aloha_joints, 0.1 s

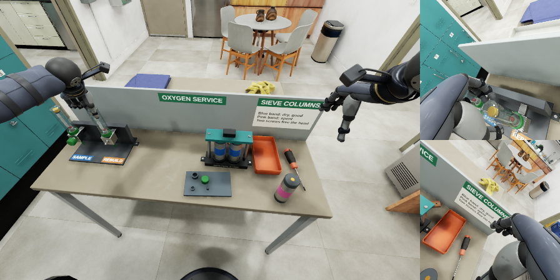R joints 65 63 -41 121 -115 94 -135, 503 -289 1203, 0 0 -100, 100 0 0, 96, tips 15 -12 123, 21 106 124, 4 106 125, -13 107 122, -28 104 102. L joints 87 64 -87 85 53 -78 74, 610 486 1100, 0 0 -100, -66 -75 0, 44, tips 15 -17 124, 24 -76 125, 7 -76 125, -10 -41 66, -22 -39 59. Torso joints 803. Base. Camera 128 7 1513, 67 5 -74, 8 -100 0
[1.512, 1.112, -1.513, 1.486, 0.931, -1.364, 1.292, 0.46, 0.015, -0.017, 0.124, 0.024, -0.076, 0.125, 0.007, -0.076, 0.125, -0.010, -0.041, 0.066, -0.022, -0.039, 0.059, 1.132, 1.095, -0.708, 2.107, -2.014, 1.645, -2.349, 1.00, 0.015, -0.012, 0.123, 0.021, 0.106, 0.124, 0.004, 0.106, 0.125, -0.013, 0.107, 0.122, -0.028, 0.104, 0.102, 0.803, 0.000, 0.000, 0.000]

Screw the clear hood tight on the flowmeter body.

[1.504, 0.967, -1.493, 1.346, 0.891, -1.650, 1.652, 0.46, 0.015, -0.017, 0.124, 0.024, -0.075, 0.125, 0.006, -0.076, 0.125, -0.010, -0.040, 0.066, -0.021, -0.039, 0.059, 1.132, 1.095, -0.708, 2.107, -2.013, 1.645, -2.349, 1.00, 0.015, -0.012, 0.123, 0.021, 0.106, 0.124, 0.004, 0.106, 0.125, -0.013, 0.107, 0.122, -0.028, 0.104, 0.102, 0.803, 0.000, 0.000, 0.000]
